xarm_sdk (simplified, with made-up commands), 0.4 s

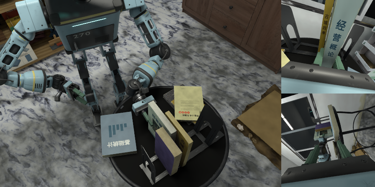R 364 -145 65, 84 54 -1, 0 -1 -100, 58. L 672 147 128, 97 17 -19, 17 -98 1, 28. Base. Camera 1188 -82 1100, -57 19 -80, 35 94 -3
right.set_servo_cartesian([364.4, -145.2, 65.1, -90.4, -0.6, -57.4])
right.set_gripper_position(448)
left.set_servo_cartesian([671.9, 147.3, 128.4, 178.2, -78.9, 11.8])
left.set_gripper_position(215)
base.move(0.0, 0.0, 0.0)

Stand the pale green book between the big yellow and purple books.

right.set_servo_cartesian([364.0, -145.3, 65.3, -90.3, -0.6, -57.4])
left.set_servo_cartesian([709.5, 157.0, 130.7, 177.7, -80.0, 12.3])
left.set_gripper_position(1)
